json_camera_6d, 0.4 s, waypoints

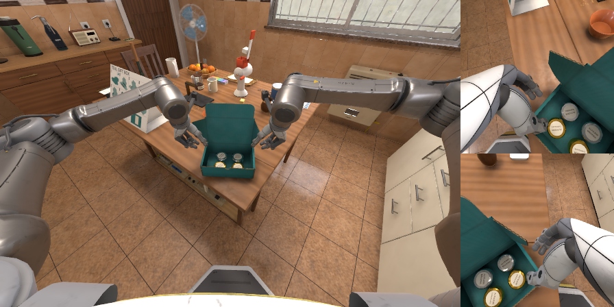R 115 -36 618, -57 50 66, 77 3 64, 43, tips 14 21 134, 25 80 135, 7 81 135, -11 43 72. L -126 -41 644, 57 54 63, 76 -4 -65, 47, tips 14 -21 134, 26 -82 135, 7 -87 137, -11 -43 71. Base. Head 1 47. Camera 589, 0 -68 -73
{"right": {"position": [0.115, -0.036, 0.618], "rotation": [-0.294, -0.868, 0.400, 0.770, 0.033, 0.637], "gripper": 0.043, "thumb": [0.014, 0.021, 0.134], "index": [0.025, 0.080, 0.135], "middle": [0.007, 0.081, 0.135], "ring": [-0.011, 0.043, 0.072]}, "left": {"position": [-0.126, -0.041, 0.644], "rotation": [0.323, -0.842, 0.432, 0.758, -0.043, -0.650], "gripper": 0.047, "thumb": [0.014, -0.021, 0.134], "index": [0.026, -0.082, 0.135], "middle": [0.007, -0.087, 0.137], "ring": [-0.011, -0.043, 0.071]}, "base": [0.000, 0.000, 0.000], "head": [0.024, 0.818]}

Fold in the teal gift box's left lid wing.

{"right": {"position": [0.089, -0.024, 0.634], "rotation": [0.036, -0.770, 0.637, 0.821, 0.386, 0.421], "gripper": 0.042, "thumb": [0.014, 0.021, 0.134], "index": [0.025, 0.079, 0.135], "middle": [0.007, 0.080, 0.135], "ring": [-0.011, 0.043, 0.072]}, "left": {"position": [-0.193, -0.069, 0.659], "rotation": [0.748, -0.648, -0.142, 0.344, 0.562, -0.752], "gripper": 0.043, "thumb": [0.013, -0.021, 0.133], "index": [0.026, -0.080, 0.135], "middle": [0.007, -0.081, 0.136], "ring": [-0.011, -0.043, 0.071]}, "base": [0.000, 0.000, 0.000], "head": [0.024, 0.818]}
